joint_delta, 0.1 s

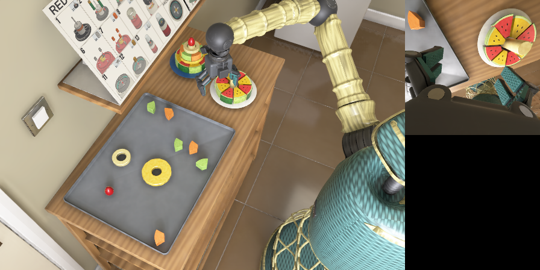R joints 133 58 73 110 -62 -102 -74, 615 -303 1004, -1 -1 -100, -82 -57 2, 112. Torso joints 379. Camera 481 570 2036, 11 -53 -84, -97 -22 1

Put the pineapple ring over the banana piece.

R479450501488502537526500
